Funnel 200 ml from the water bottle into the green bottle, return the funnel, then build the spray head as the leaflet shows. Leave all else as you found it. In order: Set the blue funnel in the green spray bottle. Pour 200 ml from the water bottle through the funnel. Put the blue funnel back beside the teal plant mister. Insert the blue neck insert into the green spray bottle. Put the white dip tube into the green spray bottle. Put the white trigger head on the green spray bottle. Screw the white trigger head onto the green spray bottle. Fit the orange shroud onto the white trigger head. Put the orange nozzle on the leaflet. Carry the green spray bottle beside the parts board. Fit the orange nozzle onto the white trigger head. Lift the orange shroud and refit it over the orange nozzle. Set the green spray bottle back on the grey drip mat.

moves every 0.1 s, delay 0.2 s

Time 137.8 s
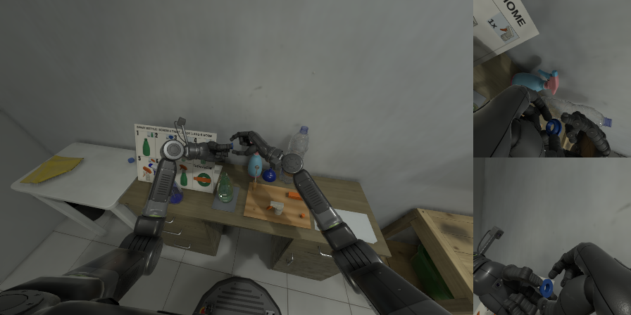C545 R498597366413543523485431571020t515523624i515571626m506543574r490540566l479539559e578617272 L498598365600491496491430429011t517472606i518435607m506455565r490457557l478459552e434623280 E507544

Rt500503500i499496500
R501499498t500505500i499494500
Rt500505500i500493499
Rt500504500i501493499
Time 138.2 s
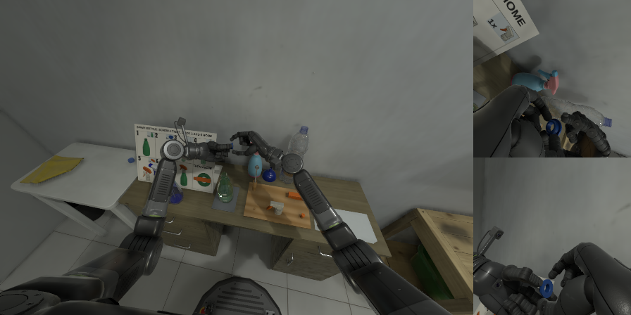C545 R499597366413543523485431571016t515525624i515568626m506543574r490540566l479539559e578617272 L498598365600491496491430429011t517472606i518435607m506455565r490457557l478459552e434623280 E507544

R500499498t500504500i500498500
Rt500502499i500496499
Rt501505498i501493498m500500497r500500497l500500498
hold
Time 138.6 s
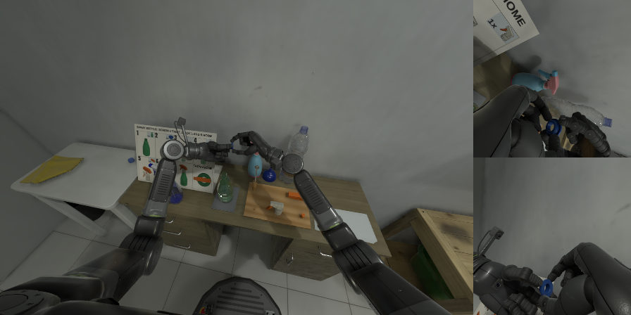C545 R499597365413543523485431571012t515527625i515566626m506543574r490540566l479539559e578617272 L498598365600491496491430429011t517472606i518435607m506455565r490457557l478459552e434623280 E507544

Rt500505499i501493498m500500497r500500497l501500497
Rm500500497r500500497
Rm500500497l501501498 Lt500499499i500502500
Rm500500497r500501497l500501498 Lt501500500i500501500
